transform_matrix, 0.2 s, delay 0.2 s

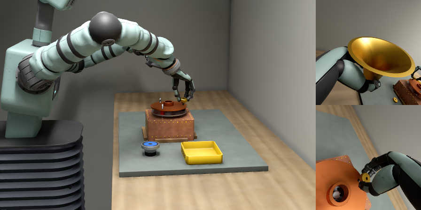R 568 -122 991, 0 -1 -100, 91 42 0, 17, tips 12 27 103, 21 56 105, 5 59 105. L 499 304 1078, 0 -95 -31, -100 0 0, 28, tips 13 -19 104, 20 -58 105, 6 -60 105. Base. Camera 349 -1661 1363, 8 97 -25, 100 -9 -1
right matrix: -0.421 0.907 0.000 0.568 0.907 0.421 -0.011 -0.122 -0.010 -0.005 -1.000 0.991; gripper: 0.017; thumb: 0.012 0.027 0.103; index: 0.021 0.056 0.105; middle: 0.005 0.059 0.105
left matrix: -0.003 -1.000 0.002 0.499 -0.307 -0.001 -0.952 0.304 0.952 -0.004 -0.307 1.078; gripper: 0.028; thumb: 0.013 -0.019 0.104; index: 0.020 -0.058 0.105; middle: 0.006 -0.060 0.105
base: 0.000 0.000 0.000

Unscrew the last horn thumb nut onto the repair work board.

right matrix: -0.419 0.908 0.000 0.567 0.908 0.419 -0.007 -0.124 -0.006 -0.003 -1.000 1.004; gripper: 0.002; thumb: 0.012 0.040 0.099; index: 0.019 0.049 0.103; middle: 0.005 0.049 0.102
left matrix: -0.003 -1.000 0.002 0.498 -0.310 -0.001 -0.951 0.303 0.951 -0.003 -0.310 1.079; gripper: 0.013; thumb: 0.013 -0.031 0.101; index: 0.019 -0.052 0.104; middle: 0.005 -0.054 0.103
